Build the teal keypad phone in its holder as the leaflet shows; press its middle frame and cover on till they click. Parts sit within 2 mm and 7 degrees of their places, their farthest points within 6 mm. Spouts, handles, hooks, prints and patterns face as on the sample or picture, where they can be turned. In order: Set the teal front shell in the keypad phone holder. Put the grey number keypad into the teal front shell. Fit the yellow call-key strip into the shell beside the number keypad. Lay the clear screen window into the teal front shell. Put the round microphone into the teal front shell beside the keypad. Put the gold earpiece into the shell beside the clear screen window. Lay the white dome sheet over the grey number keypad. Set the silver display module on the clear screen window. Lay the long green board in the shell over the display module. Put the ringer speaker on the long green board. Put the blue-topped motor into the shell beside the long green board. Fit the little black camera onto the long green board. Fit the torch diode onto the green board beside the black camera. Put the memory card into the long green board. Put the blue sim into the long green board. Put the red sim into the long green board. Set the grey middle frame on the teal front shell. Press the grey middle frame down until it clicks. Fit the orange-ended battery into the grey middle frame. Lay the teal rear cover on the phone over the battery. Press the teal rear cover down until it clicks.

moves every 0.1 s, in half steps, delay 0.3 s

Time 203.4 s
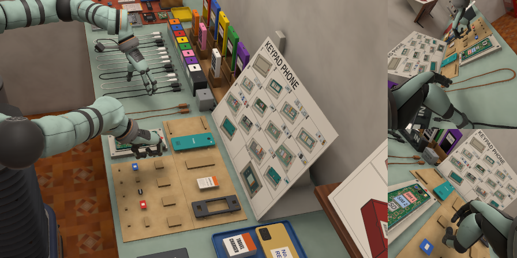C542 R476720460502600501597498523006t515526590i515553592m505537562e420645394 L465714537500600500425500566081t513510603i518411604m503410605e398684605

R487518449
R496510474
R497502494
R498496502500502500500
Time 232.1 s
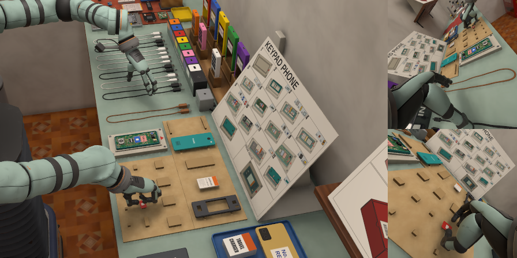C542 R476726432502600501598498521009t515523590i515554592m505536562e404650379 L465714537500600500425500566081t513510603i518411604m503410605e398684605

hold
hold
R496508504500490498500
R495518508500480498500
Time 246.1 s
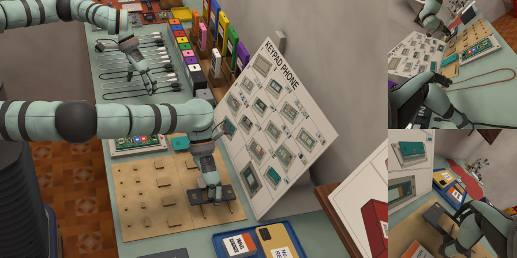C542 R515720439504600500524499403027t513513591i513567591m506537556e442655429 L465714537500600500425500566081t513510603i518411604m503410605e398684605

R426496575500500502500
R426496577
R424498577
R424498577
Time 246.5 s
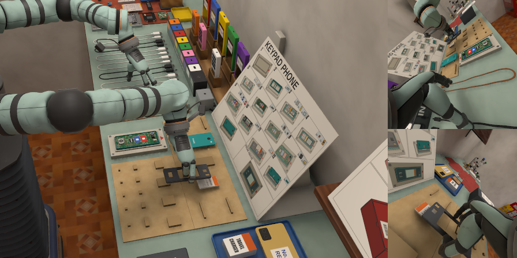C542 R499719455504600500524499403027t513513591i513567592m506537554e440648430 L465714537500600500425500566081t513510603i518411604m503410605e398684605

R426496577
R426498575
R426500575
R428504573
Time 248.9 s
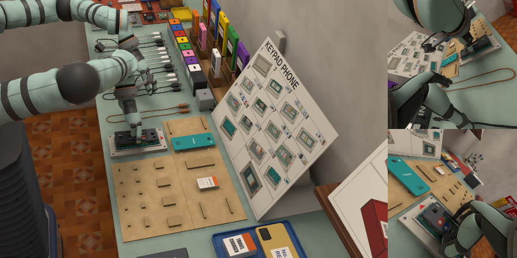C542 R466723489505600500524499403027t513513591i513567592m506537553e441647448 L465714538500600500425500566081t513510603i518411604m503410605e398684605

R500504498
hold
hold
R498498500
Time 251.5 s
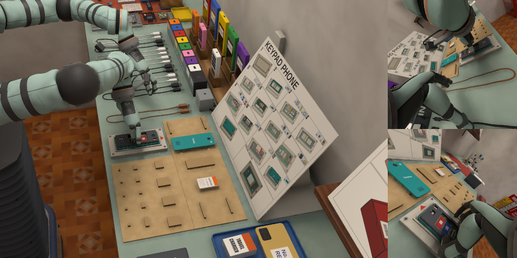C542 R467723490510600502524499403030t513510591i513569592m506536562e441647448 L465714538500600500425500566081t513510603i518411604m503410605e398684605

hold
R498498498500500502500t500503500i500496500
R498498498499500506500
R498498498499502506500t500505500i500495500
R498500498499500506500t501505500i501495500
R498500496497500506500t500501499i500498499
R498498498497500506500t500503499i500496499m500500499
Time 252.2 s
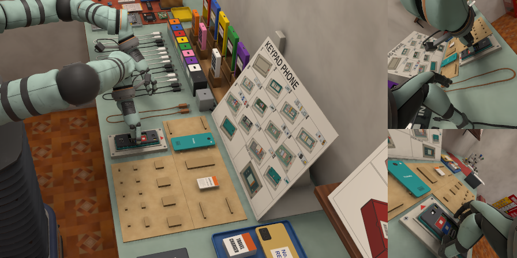C542 R467723489507600501524499403026t513512591i513566592m506536562e441647448 L465714538500600500425500566081t513510603i518411604m503410605e398684605

R498498498498500504500t500501500i500499500m500500501
R498500498498500504500t500499500i500497500m499500500
R498502498t500499500i500501500m500500501
R498504498t500501500i500501500
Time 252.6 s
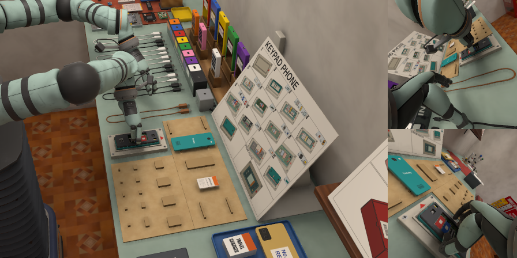C542 R466724489502600499524499403020t513516590i514561591m506536561e441647449 L465714538500600500425500566081t513510603i518411604m503410605e398684605

R498506498500500500500
R498508500
R498510498
R498514498t501500501
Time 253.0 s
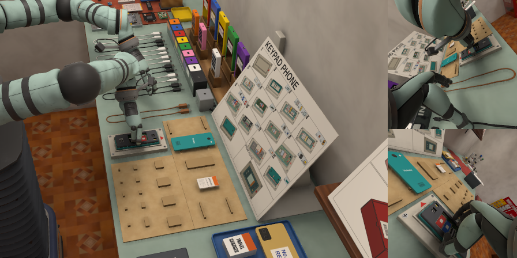C542 R466725489501600498524498403020t513516590i514561591m506536562e442648450 L465714538500600500425500566081t513510603i518411604m503410605e398684605

R500518496
R500520496t501502501i500498501
R500524496t500505500i500495500m500500498
R500526496t501508500i501492500m500500497
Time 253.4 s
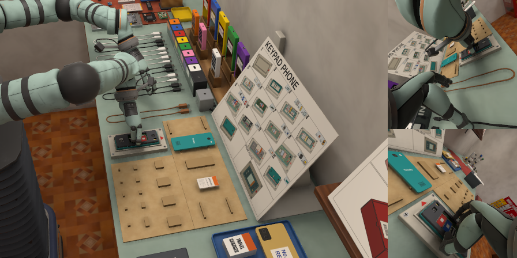C542 R466725489501600499524498403020t513517589i514563590m506536562e442648450 L465714538500600500425500566081t513510603i518411604m503410605e398684605

R500526496i501493500
Rt500504501i500496501m500500497
Rt501503502i500499502m500500497
Rt501503502
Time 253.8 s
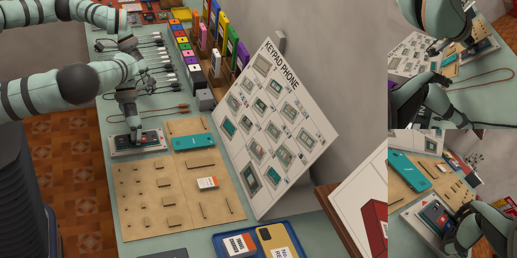C542 R466726490501600499524499403017t513519588i514560589m506536560e442649450 L464714538500600500425500566081t513510603i518411604m503410605e398684605

Rt501502502m500500497
Rt501500502i500500502
Rt500499502m500501499
Ri499501502
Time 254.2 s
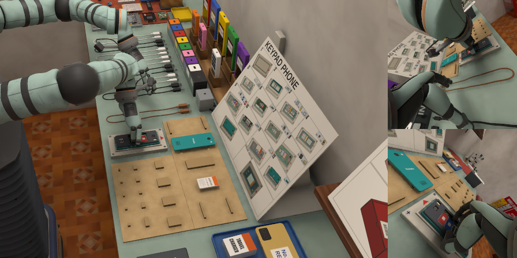C542 R466726490501600499524499403015t513520588i514559589m506537557e442649450 L464714538500600500425500566081t513510603i518411604m503410605e398684605

Rm500500502
Rt500498503
Rm500499503
hold
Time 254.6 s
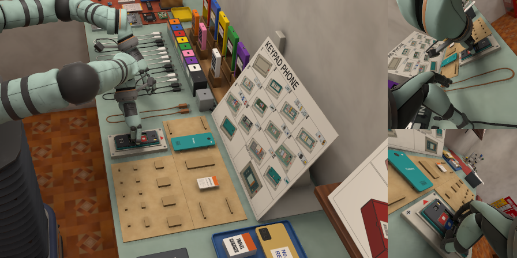C542 R466726490501600499524499403015t513520587i514559589m506537556e442649450 L464714538500600500425500566081t513510603i518411604m503410605e398684605

Ri499502503m500500502
hold
hold
Rm500500501
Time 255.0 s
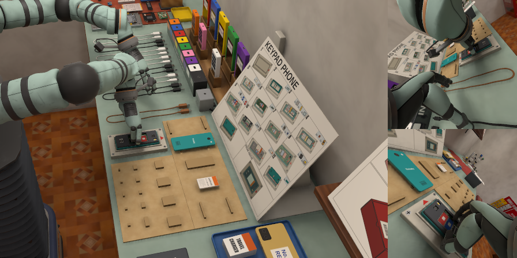C542 R466726490501600499524499403015t513520587i514559589m506536559e442649450 L464714538500600500425500566081t513510603i518411604m503410605e398684605

hold
hold
hold
hold
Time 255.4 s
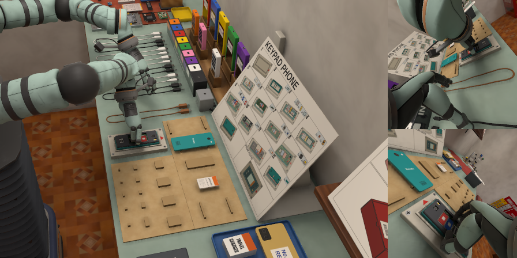C542 R466726490501600499524499403015t513520588i514559589m506537560e442649450 L464714538500600500425500566081t513510603i518411604m503410605e398684605

hold
hold
hold
hold
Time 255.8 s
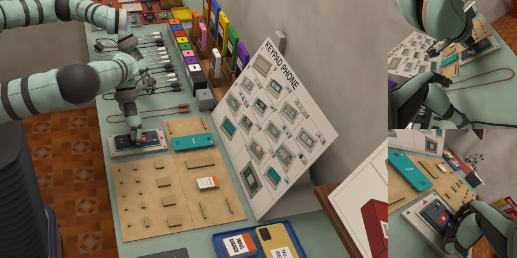C542 R466726490501600499524499403015t513520588i514559589m506536560e442649450 L464713538500600500425500566081t513510603i518411604m503410605e398684605

hold
hold
hold
hold
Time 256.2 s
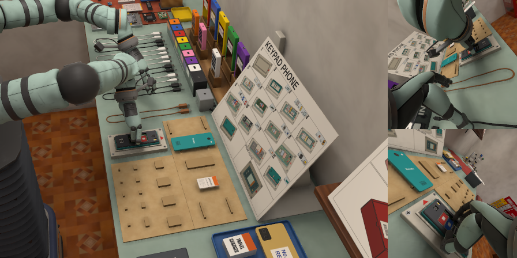C542 R466726490501600499524499403015t513520588i514559589m506536560e442649450 L464713538500600500425500566081t513510603i518411604m503410605e398684605

hold
hold
hold
hold
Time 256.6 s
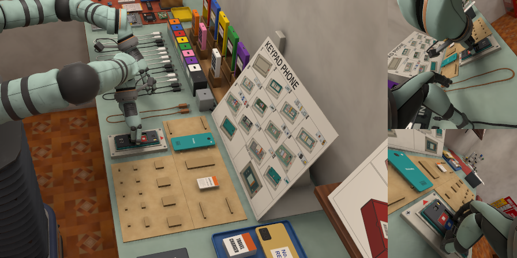C542 R466726490501600499524499403015t513520588i514559589m506536560e442649450 L464713538500600500425500566081t513510603i518411604m503410605e398684605

hold
hold
hold
hold
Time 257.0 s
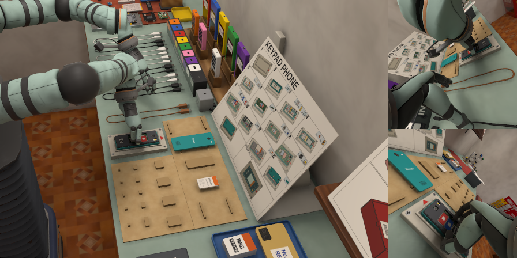C542 R466726490501600499524499403015t513520588i514559589m506536560e442649450 L464713538500600500425500566081t513510603i518411604m503410605e398684605

hold
hold
hold
hold
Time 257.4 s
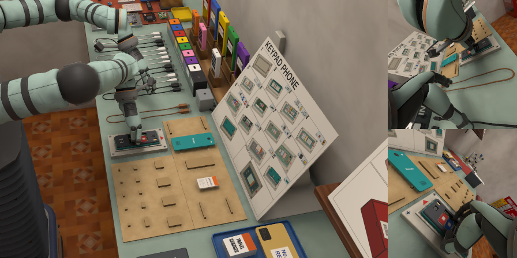C542 R466726490501600499524499403015t513520588i514559589m506536560e442649450 L464713538500600500425500566081t513510603i518411604m503410605e398684605

hold
hold
hold
hold
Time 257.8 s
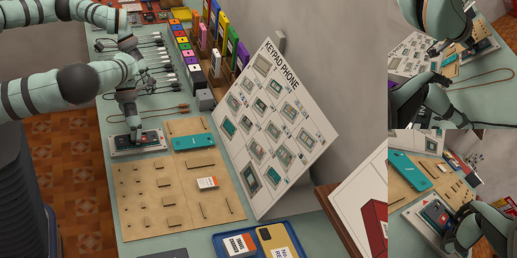C542 R466726490501600499524499403015t513520588i514559589m506536560e442649450 L464713538500600500425500566081t513510603i518411604m503410605e398684605

hold
hold
hold
hold
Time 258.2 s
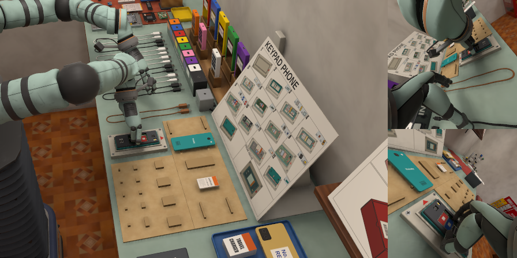C542 R466726490501600499524499403015t513520588i514559589m506536560e442649450 L464713538500600500425500566081t513510603i518411604m503410605e398684605

hold
hold
hold
hold
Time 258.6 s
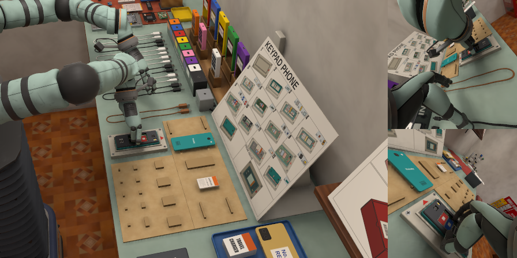C542 R466726490501600499524499403015t513520588i514559589m506536560e442649450 L464713538500600500425500566081t513510603i518411604m503410605e398684605

hold
hold
hold
hold
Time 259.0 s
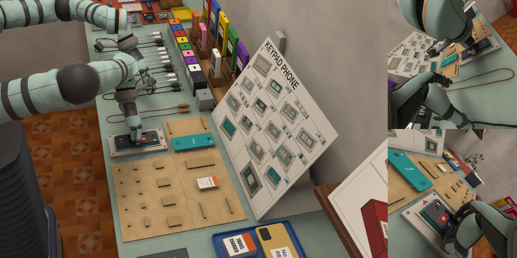C542 R466726490501600499524499403015t513520588i514559589m506536560e442649450 L464713538500600500425500566081t513510603i518411604m503410605e398684605

hold
hold
hold
hold
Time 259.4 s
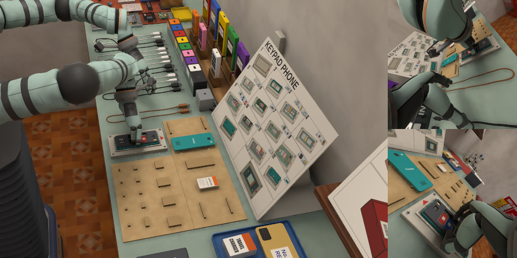C542 R466726490501600499524499403015t513520588i514559589m506536560e442649450 L464713538500600500425500566081t513510603i518411604m503410605e398684605

hold
hold
hold
hold
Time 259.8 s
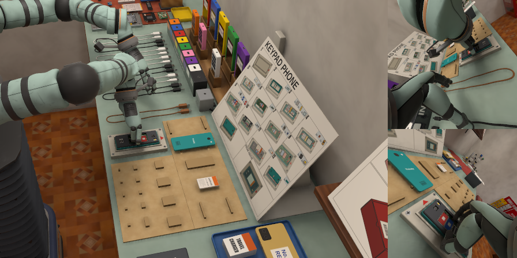C542 R466726490501600499524499403015t513520588i514559589m506536560e442649450 L464713538500600500425500566081t513510603i518411604m503410605e398684605

hold
R499520492m500500501
R499510492t500498503i499503503
R499498492t500496503i499504503
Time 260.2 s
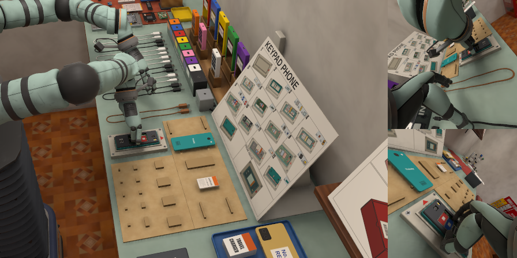C542 R466726490501600499524499403015t513520588i514559589m506536560e442649450 L464713538500600500425500566081t513510603i518411604m503410605e398684605

R499488494t500495502i499505502m500500501
R501480494i499505501m500500502
R511472485
R528470473
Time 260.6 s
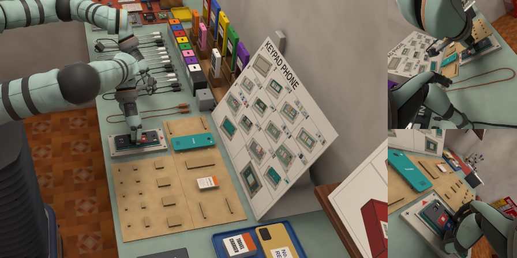C542 R466725489500600498524498403018t513518590i514560591m506536561e442648450 L465714538500600500425500566081t513510603i518411604m503410605e398684605

R551482459500500498500e502504472
R566494448e505516469
R573500441e504514474
R573502441500500498500
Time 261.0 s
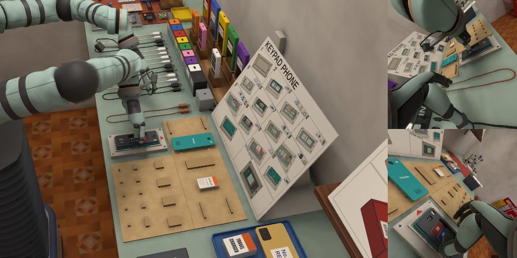C542 R471720485501600499524498403023t513515590i513564591m506536563e441645445 L465713538500600500425500566081t513510603i518411604m503410605e398684605

R573500441
R573496441
R573498439
R573500441502498496500
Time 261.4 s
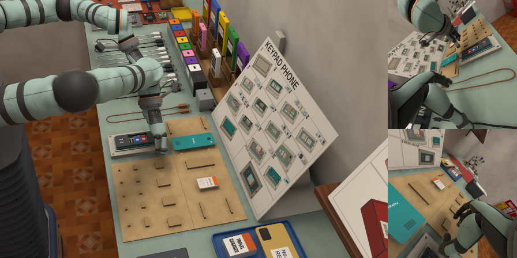C542 R488720473501600499524498403023t513515590i513564591m506536563e442647440 L465714537500600500425500566081t513510603i518411604m503410605e398684605

R575500441
R571500444500500496500
R554510457
R536518471
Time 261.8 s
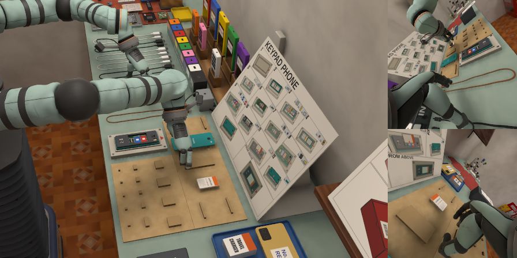C542 R505720460502600499524499403023t513515590i513564591m506536563e443652438 L465714537500600500425500566081t513510603i518411604m503410605e398684605

R517512484
hold
hold
R496498500500500498500
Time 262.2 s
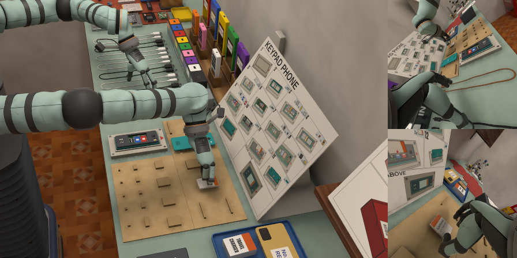C542 R516723451503600499524498403023t513515590i513564591m506536563e444659440 L465714537500600500425500566081t513510603i518411604m503410605e398684605

hold
hold
hold
hold
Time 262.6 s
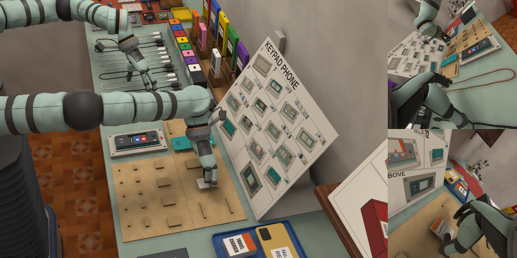C542 R516723451504600499524498403023t513515590i513564591m506536563e444659440 L465714537500600500425500566081t513510603i518411604m503410605e397684605

R496496500
R494496503
hold
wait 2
R496508498
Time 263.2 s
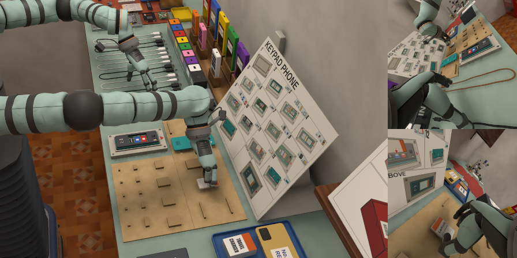C542 R516723451504600499524498403023t513515590i513564591m506536563e444658440 L465714537500600500425500566081t513510603i518411604m503410605e398684605

R496518498
R498520498
R498516500
R496508500
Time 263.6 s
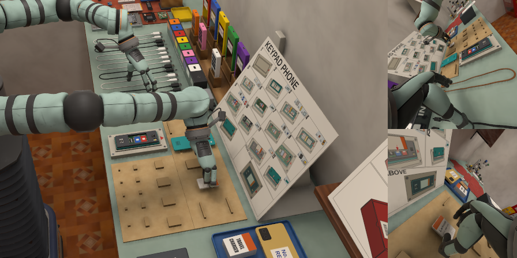C542 R516725451504600499524498403023t513515590i513564591m506536563e444660440 L465714537500600500425500566081t513510603i518411604m503410605e397684605

R496504500
hold
hold
hold
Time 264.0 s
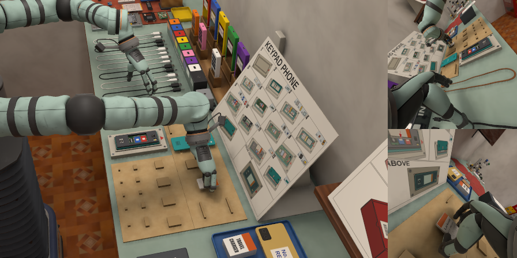C542 R516728451504600499524498403023t513515590i513564591m506536563e445662441 L465714537500600500425500566081t513510603i518411604m503410605e398684605

Rt501504500i501495500
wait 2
Rt500502500i500495500
Rt499499500i500498499m500500499
Rt499501500i500497499m500500498
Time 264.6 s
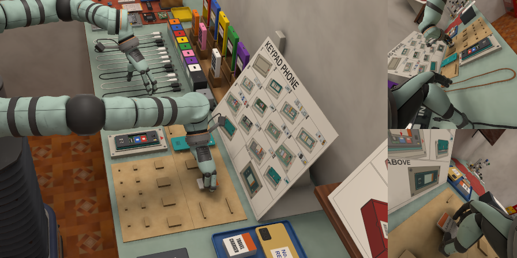C542 R516728451504600499524498403018t514517590i514560591m506536563e445662441 L465714537500600500425500566081t513510603i518411604m503410605e397684605

Rt500503499i501496499m500500497
Rt501505499
Ri501495499m500500498
R496498498m500500498
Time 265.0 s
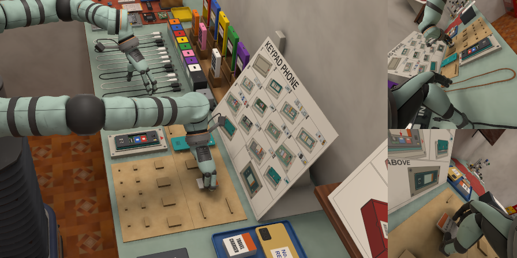C542 R516728451504600499524498403018t514517591i514559591m506537561e445662441 L465714537500600500425500566081t513510603i518411604m503410605e397684605

Rt500505498i501493498m500500498
hold
Rt500507498i501492497m500500498
R496494498
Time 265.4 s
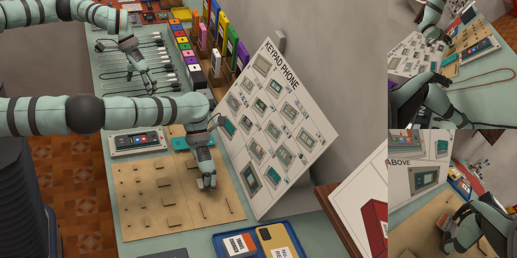C542 R516728451504600499524498403018t514518591i514559592m506537558e445662441 L465714538500600500425500566081t513510603i518411604m503410605e397684605

R496488498
R498478500t500510497i501489496m500500498
R489468507
R473460516
R454466530t500512496i502488495m500501498
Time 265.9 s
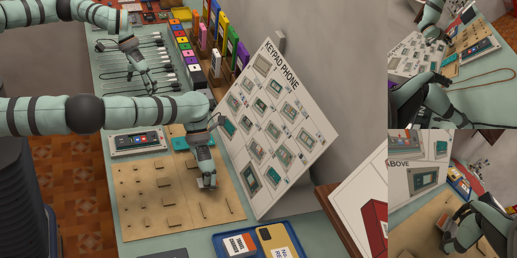C542 R516726451504600499524498403018t514518591i514559592m506537556e444660440 L465714537500600500425500566081t513510603i518411604m503410605e398684605

R436482546
R426494555
R423498557
R423496559
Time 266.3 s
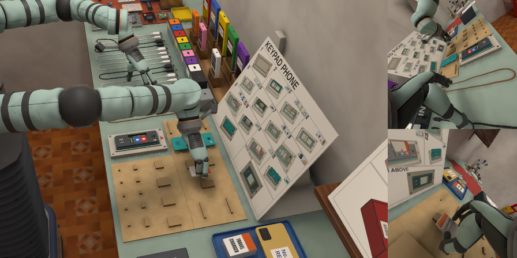C542 R507720458504600499524498403018t514518591i514559592m506537554e443652438 L465714537500600500425500566081t513510603i518411604m503410605e397684605

R423496559
R423498557
R421498557
R421498559e501500530
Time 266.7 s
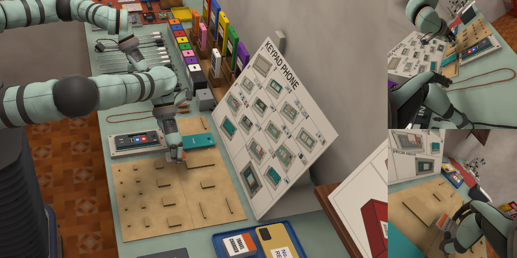C542 R491720471505600499524498403018t514518591i514559592m506538553e441647439 L465714537500600500425500566081t513510603i518411604m503410605e398684605

R423498559e503508534
R432504550e503510534
R449514539
R470516523
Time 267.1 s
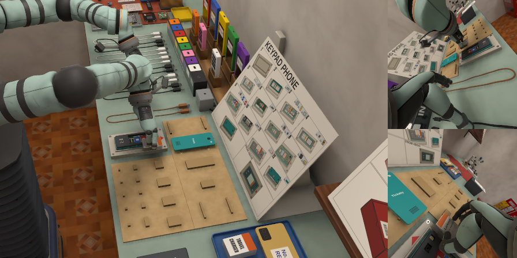C542 R474720483505600499524498403018t514518591i514559592m506538553e441645445 L465714538500600500425500566081t513510603i518411604m503410605e398684605

R487506507
hold
hold
hold
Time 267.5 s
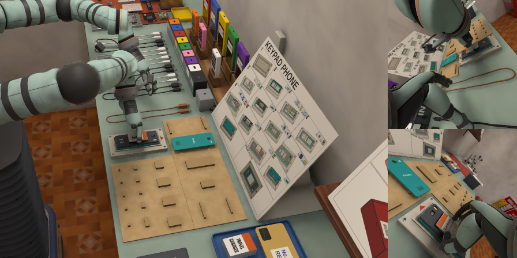C542 R467723489504600499524498403018t514518591i514559592m506538553e441647449 L465714538500600500425500566081t513510603i518411604m503410605e398684605

hold
hold
R500498498
hold
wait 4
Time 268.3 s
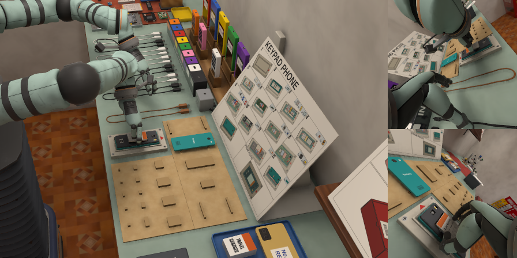C542 R467723489504600499524498403018t514518591i514559592m506538553e441647449 L465714538500600500425500566081t513510603i518411604m503410605e398684605

hold
R500498500501500494500
R500500500503498490500
R498502498503498492500
R500502498
hold
R498500498
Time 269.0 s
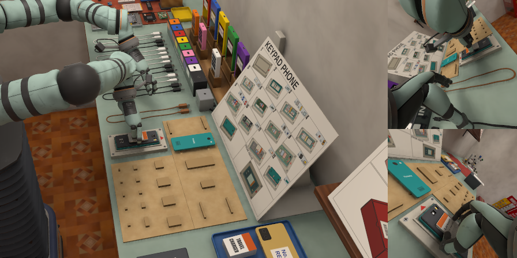C542 R467724489509600501525498403018t514518591i514559592m506538553e442648448 L465714538500600500425500566081t513510603i518411604m503410605e398684605

hold
hold
R498496498
R498494498
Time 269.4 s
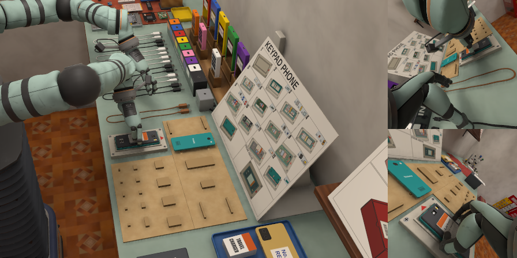C542 R467725489509600501525498403018t514518591i514559592m506538553e442648448 L465714538500600500425500566081t513510603i518411604m503410605e398684605

hold
R498498500
hold
hold
R498496498
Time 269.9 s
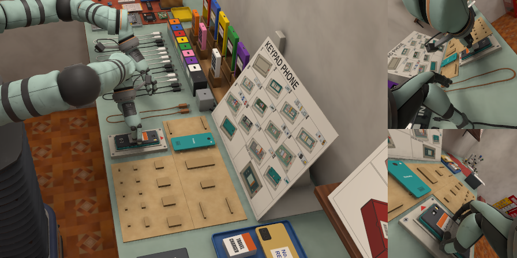C542 R467724489509600501525499403018t514518591i514559592m506538553e442648448 L465714538500600500425500566081t513510603i518411604m503410605e398684605

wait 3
Rt500506498i501494498
Rt499500500i500499500
Rt500499500i500501500
Rt500498500i500502500
Rt500498500
Rt500499500i500502500m500499504
